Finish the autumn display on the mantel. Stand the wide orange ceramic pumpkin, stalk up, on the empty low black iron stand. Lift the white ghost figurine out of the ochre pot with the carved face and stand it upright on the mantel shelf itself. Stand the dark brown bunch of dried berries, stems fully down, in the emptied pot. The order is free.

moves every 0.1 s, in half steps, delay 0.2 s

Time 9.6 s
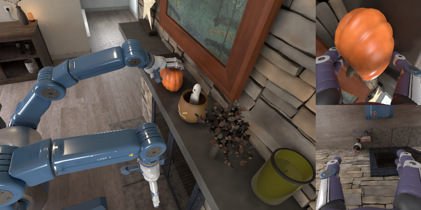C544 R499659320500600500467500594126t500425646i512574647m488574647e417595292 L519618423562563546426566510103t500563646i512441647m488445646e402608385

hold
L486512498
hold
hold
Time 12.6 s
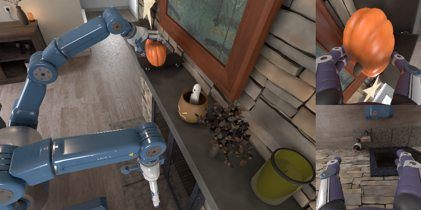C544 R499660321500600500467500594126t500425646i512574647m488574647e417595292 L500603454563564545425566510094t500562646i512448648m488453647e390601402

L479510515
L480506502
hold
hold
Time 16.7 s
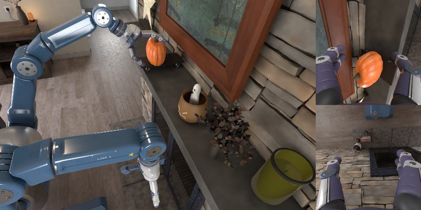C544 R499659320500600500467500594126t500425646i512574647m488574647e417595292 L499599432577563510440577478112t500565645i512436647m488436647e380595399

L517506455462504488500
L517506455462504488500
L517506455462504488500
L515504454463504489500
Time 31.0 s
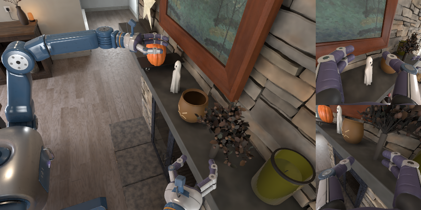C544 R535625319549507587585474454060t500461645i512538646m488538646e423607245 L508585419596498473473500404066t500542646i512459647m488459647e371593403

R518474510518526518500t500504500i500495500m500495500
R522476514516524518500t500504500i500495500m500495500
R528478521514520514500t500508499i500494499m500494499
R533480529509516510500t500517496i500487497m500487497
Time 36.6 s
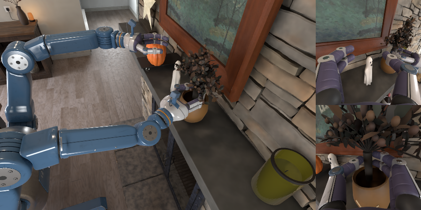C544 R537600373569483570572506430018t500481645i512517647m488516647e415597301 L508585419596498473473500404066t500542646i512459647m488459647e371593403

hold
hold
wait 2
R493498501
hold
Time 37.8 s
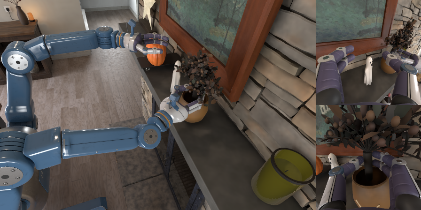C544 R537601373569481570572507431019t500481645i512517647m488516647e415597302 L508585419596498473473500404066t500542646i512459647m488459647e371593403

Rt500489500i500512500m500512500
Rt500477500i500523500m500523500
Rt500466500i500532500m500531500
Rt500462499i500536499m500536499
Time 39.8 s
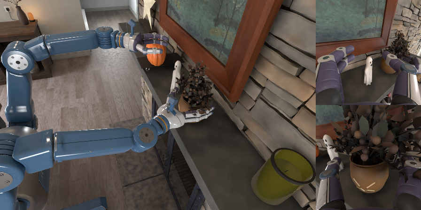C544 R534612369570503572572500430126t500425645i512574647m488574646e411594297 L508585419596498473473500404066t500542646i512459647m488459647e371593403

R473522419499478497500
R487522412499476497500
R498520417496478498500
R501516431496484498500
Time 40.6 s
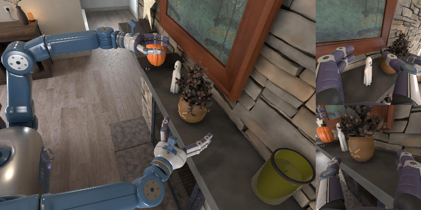C544 R528619344552504585586497448126t500425645i512574647m488574646e418596266 L508585419596499473473500404066t500542646i512459647m488459647e371593403

hold
hold
hold
R498498495
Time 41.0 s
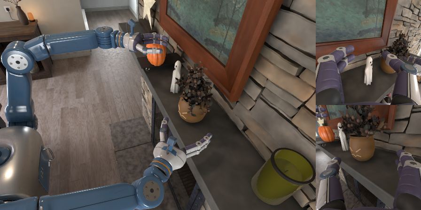C544 R528619344552504586586497448126t500425645i512574647m488574646e418596266 L508585419596498473473500404066t500542646i512459647m488459647e371593403

hold
R497498497
hold
hold
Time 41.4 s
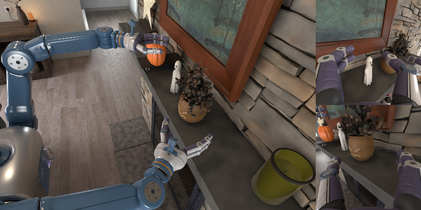C544 R528619344552504586586497448126t500425645i512574647m488574646e418596266 L508585419596498473473500404066t500542646i512459647m488459647e371593403

hold
hold
hold
hold
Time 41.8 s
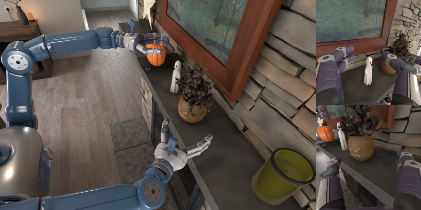C544 R528620344552504586586497448126t500425645i512574647m488574646e418596266 L508585419596498473473500404066t500542646i512459647m488459647e371593403

hold
hold
hold
hold
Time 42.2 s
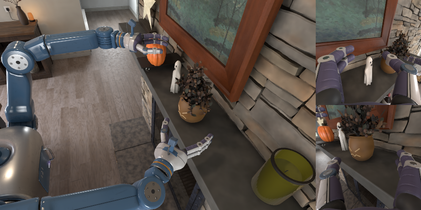C544 R528619344552504586586497448126t500425645i512574647m488574646e418596266 L508585419596498473473500404066t500542646i512459647m488459647e371593403

done
